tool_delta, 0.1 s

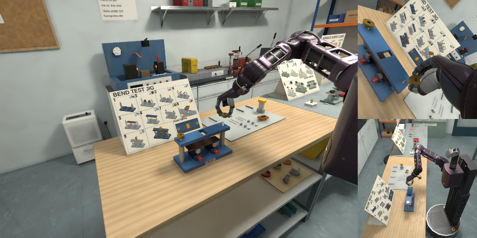R 173 298 654, 1 100 1, -74 0 67, 22, tips 13 21 105, 21 55 105, 5 56 105, -9 36 48, -19 35 43. Base. Camera 472, -3 43 90, 100 6 0

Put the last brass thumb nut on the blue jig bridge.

R509500513500500500485t501508499i499495499m500497499r500500500l500500500 B500500500
